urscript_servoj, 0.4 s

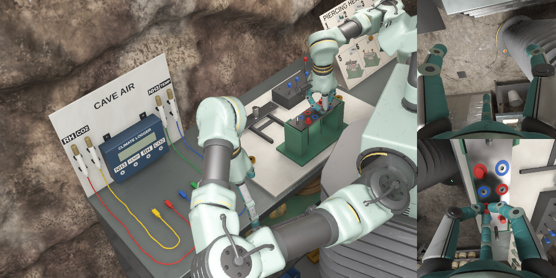R joints 77 65 -76 138 -132 118 -90, 335 -282 148, 0 -1 -100, 53 -85 0, 6, tips 0 -11 146, 10 6 145, -9 5 146. L joints 122 64 -86 127 -109 135 -73, 324 300 346, 0 0 -100, 0 -100 0, 142, tips 0 82 147, 71 -41 147, -71 -41 147. Torso joints 428. Base. Camera -70 863 1159, 45 -59 -67, -86 -50 -14
servoj([1.3410, 1.1317, -1.3179, 2.4037, -2.3027, 2.0667, -1.5678]) # right
rq_move(244) # right
set_thumb([0.000, -0.011, 0.146]) # right
set_index([0.010, 0.006, 0.145]) # right
set_middle([-0.009, 0.005, 0.146]) # right
servoj([2.1220, 1.1233, -1.5094, 2.2196, -1.9070, 2.3556, -1.2662]) # left
rq_move(0) # left
set_thumb([0.000, 0.082, 0.147]) # left
set_index([0.071, -0.041, 0.147]) # left
set_middle([-0.071, -0.041, 0.147]) # left
set_torso([0.428])
set_base([0.000, 0.000, 0.0000])

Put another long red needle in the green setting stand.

servoj([1.3819, 1.1305, -1.3031, 2.4041, -2.2726, 2.1015, -1.5820]) # right
rq_move(235) # right
set_thumb([0.000, -0.015, 0.146]) # right
set_index([0.012, 0.007, 0.146]) # right
set_middle([-0.012, 0.006, 0.146]) # right
set_base([0.000, 0.000, 0.0005])
